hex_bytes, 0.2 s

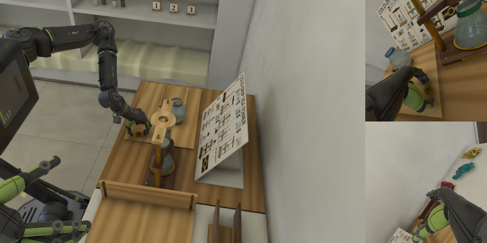R -154 393 246, 73 29 63, 54 33 -78, 96, tips 15 -12 123, 21 106 124, 4 106 125, -13 107 122, -28 104 102. L -134 889 874, -1 100 0, -97 -1 -26, 45, tips 15 -17 124, 24 -77 125, 6 -77 126, -10 -41 66, -22 -39 59. Base. Camera 1699, 5 68 73, 100 -7 0

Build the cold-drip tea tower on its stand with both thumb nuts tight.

8008008008008008000008008008008008008008008008008008008008008008008037F98548008008009748018038008007FF800800800800800800800800800800800800800
